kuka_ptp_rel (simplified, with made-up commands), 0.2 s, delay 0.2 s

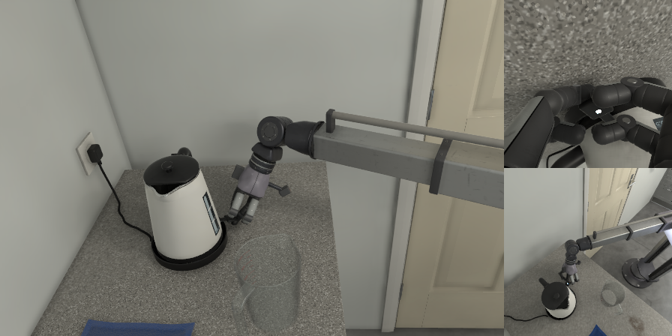R joints -18 215 220 28 -73 -120, 956 408 927, 15 52 -84, -72 64 27, 0, tips 0 0 147, 18 11 109, -18 11 108, -18 -11 108. Torso joints 804. Camera 310 808 1603, 66 -48 -57, -64 -76 -11

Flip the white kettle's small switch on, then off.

PTP_REL {A1 0.45, A2 -2.3, A3 -2.3, A4 2.18, A5 0.85, A6 -1.14}
